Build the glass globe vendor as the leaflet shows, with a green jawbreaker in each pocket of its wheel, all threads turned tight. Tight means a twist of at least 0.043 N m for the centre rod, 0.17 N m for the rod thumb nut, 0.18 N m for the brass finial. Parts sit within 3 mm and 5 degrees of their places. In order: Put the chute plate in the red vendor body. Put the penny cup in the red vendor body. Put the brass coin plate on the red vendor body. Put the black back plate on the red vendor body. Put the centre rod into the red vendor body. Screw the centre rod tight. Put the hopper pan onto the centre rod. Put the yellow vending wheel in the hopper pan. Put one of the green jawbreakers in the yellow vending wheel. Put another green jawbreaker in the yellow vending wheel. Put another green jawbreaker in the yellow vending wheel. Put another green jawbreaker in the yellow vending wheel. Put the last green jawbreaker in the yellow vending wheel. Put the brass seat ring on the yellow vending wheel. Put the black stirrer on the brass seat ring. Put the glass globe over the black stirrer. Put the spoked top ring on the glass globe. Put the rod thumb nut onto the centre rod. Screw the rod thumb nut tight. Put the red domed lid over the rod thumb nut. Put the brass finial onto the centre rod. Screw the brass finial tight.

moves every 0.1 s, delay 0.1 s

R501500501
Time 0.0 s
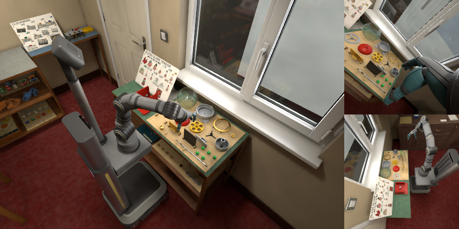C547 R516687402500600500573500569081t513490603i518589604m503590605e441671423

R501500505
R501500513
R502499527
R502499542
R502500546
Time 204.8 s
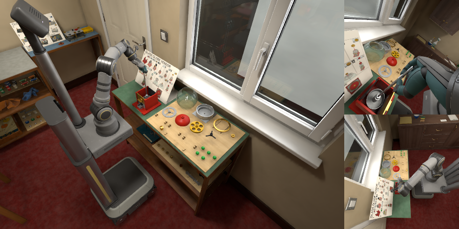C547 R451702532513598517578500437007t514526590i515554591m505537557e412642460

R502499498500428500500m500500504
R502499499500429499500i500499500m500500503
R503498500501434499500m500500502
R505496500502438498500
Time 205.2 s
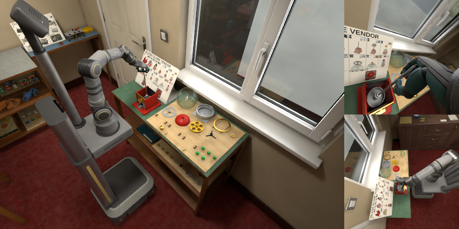C547 R450703532497598520600502508008t515525591i515554592m505537561e395638447

R505496501503442498500
R506496501503444499500
R505497502502443499500
R504498502502441500500
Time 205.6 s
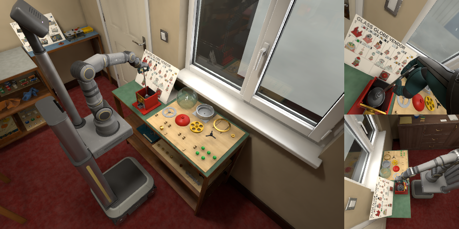C547 R450702532485598515575502566008t515525591i515554592m505537562e396638444

R503498503502437500500
R502498504502432500500
R501498504503427501500
R501499503502424501500
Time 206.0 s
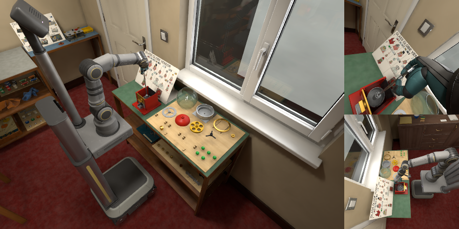C547 R451702532479598500506502600008t515525591i515554592m505537562e408639452

R500499502502422502500t500504500i500496500
R500500502501422502500t500505500i501495500
R500500500500429502500i501495500
R500501500500450502500t500498500i501495500
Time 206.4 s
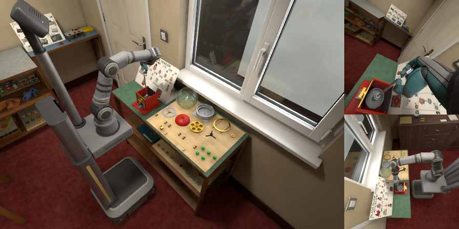C547 R451701533484598487438501578003t515528591i515550592m505537562e424648467

Ri500495500
Rt500497500i500495500
R500500499500503500500t500500499i500499499
R501500498500527500500t501504499i501498498m500500499
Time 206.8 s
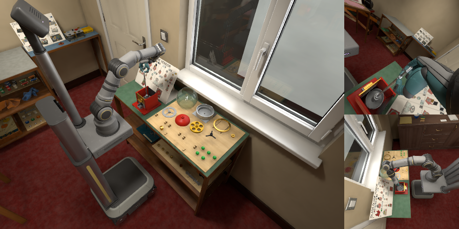C547 R451702533488598482416499554003t515526591i516545592m505537562e428652471

R502499498500550500500t501508497i501495496m500500497
R502499497500567500500t501509496i502492495
R502499497500574500500m500500497
R502499497500577501500t501508497i500492496m500500497
